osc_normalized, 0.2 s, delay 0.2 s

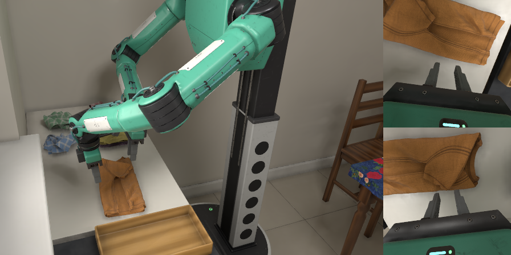R 398 0 854, 11 4 -99, 1 -100 -4, 32. L 546 109 867, -11 0 -99, 0 100 0, 33. Base. Camera 679 1141 1633, -36 -80 -49, -92 38 7

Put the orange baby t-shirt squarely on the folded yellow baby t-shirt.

[0.003, -0.091, -0.011, 0.019, -0.027, -0.014, 0.42, -0.042, -0.229, -0.020, 0.018, 0.018, 0.002, 0.40, 0.000, 0.000, 0.000]
